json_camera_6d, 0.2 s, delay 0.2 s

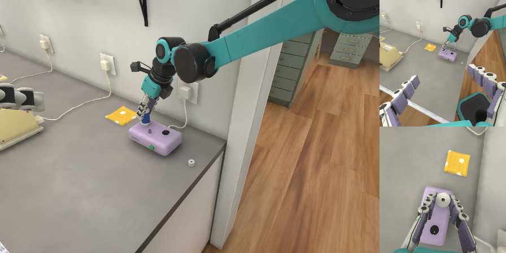R -152 -51 753, -41 57 71, 53 -49 69, 31. L -251 -22 292, 18 1 98, 98 -13 -18, 116. Camera 1246, 3 -81 -59
{"right": {"position": [-0.152, -0.051, 0.753], "rotation": [-0.740, -0.664, 0.103, 0.532, -0.486, 0.693], "gripper": 0.031}, "left": {"position": [-0.251, -0.022, 0.292], "rotation": [-0.128, -0.991, 0.029, 0.976, -0.131, -0.176], "gripper": 0.116}}

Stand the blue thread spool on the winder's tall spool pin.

{"right": {"position": [-0.152, -0.049, 0.754], "rotation": [-0.741, -0.663, 0.104, 0.532, -0.485, 0.694], "gripper": 0.048}, "left": {"position": [-0.251, -0.022, 0.292], "rotation": [-0.127, -0.992, 0.028, 0.976, -0.130, -0.176], "gripper": 0.116}}
